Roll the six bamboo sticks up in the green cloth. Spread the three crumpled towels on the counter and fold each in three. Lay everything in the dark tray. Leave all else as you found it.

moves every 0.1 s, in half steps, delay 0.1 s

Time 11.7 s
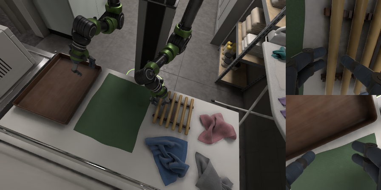C560 R437657375500600500563500577059t500461645i512538647m488538647e470638464 L543684340520598493592479468024t500521646i512480647m488480647e566637420

L501524502
L501516502
hold
hold
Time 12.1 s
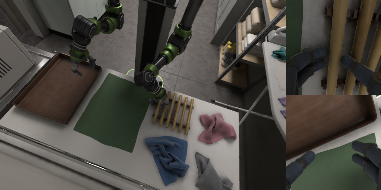C560 R437657375500600500563500577059t500461645i512538647m488538647e470638464 L543688340520598493592479468024t500521646i512480647m488480647e566637420

hold
hold
L502498501t500498500i500502500m500502500
Lt500494500i500505500m500505500
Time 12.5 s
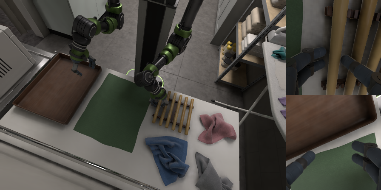C560 R437657375500600500563500577059t500461645i512538647m488538647e470638464 L543688340520598493592479468023t500520646i512481647m488481647e566637420

hold
Lt500499500i500505500m500505500
Lt500497499i500501500m500501500
Lt500493498i500503499m500503499
